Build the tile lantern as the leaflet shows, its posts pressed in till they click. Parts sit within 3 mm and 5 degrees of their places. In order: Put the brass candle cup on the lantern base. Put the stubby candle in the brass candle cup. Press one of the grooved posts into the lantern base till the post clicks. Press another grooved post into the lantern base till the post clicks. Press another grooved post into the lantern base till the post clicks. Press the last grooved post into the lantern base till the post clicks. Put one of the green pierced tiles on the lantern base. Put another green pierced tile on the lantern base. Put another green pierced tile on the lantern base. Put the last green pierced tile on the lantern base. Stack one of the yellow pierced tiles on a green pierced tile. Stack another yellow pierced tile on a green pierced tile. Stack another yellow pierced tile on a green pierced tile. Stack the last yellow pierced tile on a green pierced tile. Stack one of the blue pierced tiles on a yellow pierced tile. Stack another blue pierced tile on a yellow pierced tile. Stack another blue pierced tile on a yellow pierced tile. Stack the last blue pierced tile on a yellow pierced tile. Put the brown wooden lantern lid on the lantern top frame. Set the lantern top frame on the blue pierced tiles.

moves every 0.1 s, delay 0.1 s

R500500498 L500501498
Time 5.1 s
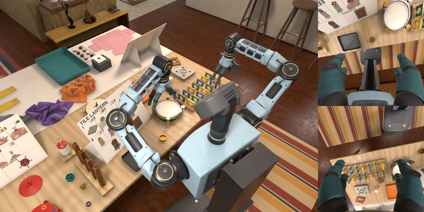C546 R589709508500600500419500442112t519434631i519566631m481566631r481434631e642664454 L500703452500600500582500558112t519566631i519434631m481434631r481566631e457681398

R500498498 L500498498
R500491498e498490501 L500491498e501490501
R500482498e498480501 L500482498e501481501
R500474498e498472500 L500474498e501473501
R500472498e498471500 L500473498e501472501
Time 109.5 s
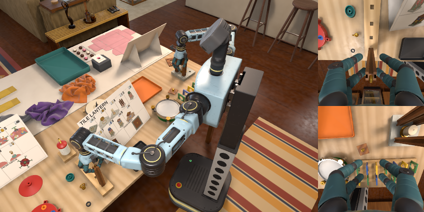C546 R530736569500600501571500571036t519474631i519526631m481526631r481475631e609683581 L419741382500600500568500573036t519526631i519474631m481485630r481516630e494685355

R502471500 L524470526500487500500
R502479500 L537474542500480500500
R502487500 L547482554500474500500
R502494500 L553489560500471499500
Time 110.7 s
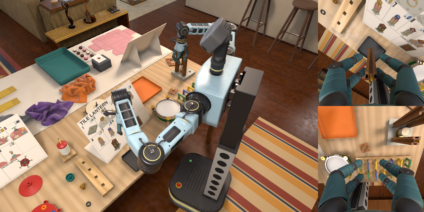C546 R530724570500600500571501571036t519474631i519526631m481526631r481475631e608681582 L455726426499600499502501600036t519526631i519474631m481485630r481516630e492683357

hold
L503500500
hold
hold
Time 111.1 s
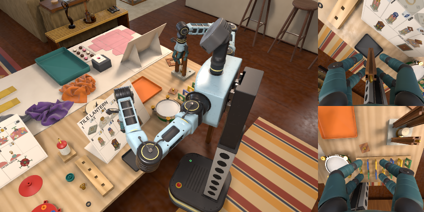C546 R530724570500600500571501571036t519474631i519526631m481526631r481475631e608681582 L457726428500600500498500600036t519526631i519474631m481485630r481516630e491684358

hold
B497497500
B491491500
B484484500
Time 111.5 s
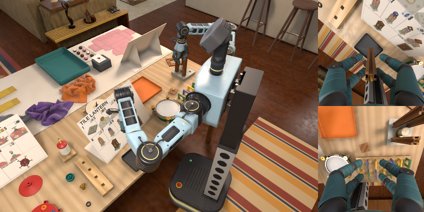C546 R531724570500600500571500571036t519474631i519526631m481526631r481475631e608681582 L457726428500600500498500600036t519526631i519474631m481485630r481516630e491683358

B478477500
B473471500
B467466500
B462461500
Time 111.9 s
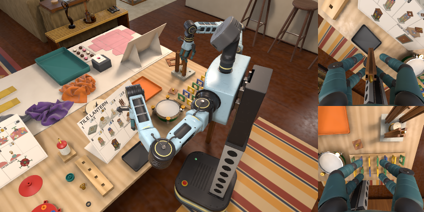C546 R545724574500600500571501571036t519474631i519526631m481526631r481475631e620682585 L471726433500600500498500600036t519526631i519474631m481485630r481516630e503683362

B458457500
B454453500
B450451501
B449449500
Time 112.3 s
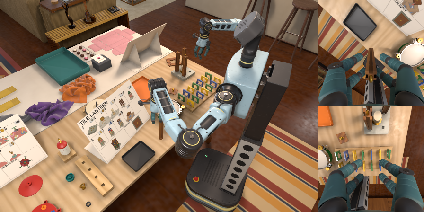C546 R571724584499600499571501571036t519474631i519526631m481526631r481475631e642681594 L497725443499600499498501600036t519526631i519474631m481485630r481516630e525684370

B449448499
B450448499
R501501500500500500500 B451449499
B452451499
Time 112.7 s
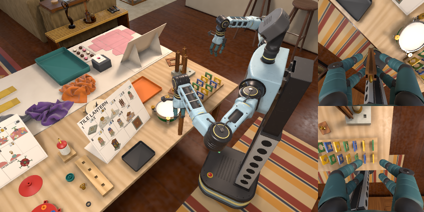C546 R598723592499600500571501571036t519474631i519526631m481526631r481475631e669681603 L525726450500600500498500600036t519526631i519474631m481485630r481516630e554684379

B453453499
R499503503 B457456500
B462460500
B467465500
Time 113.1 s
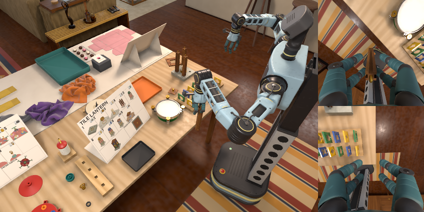C546 R624724600500600499571501571036t519474631i519526631m481526631r481475631e695681612 L550726459500600500498500600036t519526631i519474631m481485630r481516630e578684390

B472470500
B478477500
B484483500
B491490500
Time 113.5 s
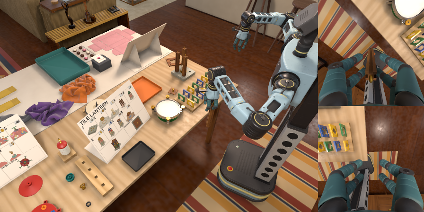C546 R639724606500600500571501571036t519474631i519526631m481526631r481475631e712681618 L565726464500600500498500600036t519526631i519474631m481485630r481516630e595684395

B496495500
B500496502
B500491506
B500485510
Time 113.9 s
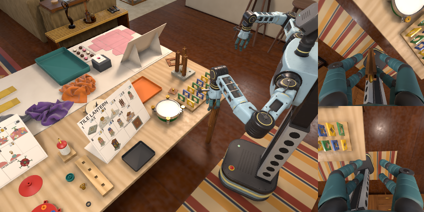C546 R640724607500600500570500571036t519474631i519526631m481526631r481475631e715681619 L567726465500600500498500600036t519526631i519474631m481485630r481516630e599684397

B500478513
B500472517
B500466521
B500460524
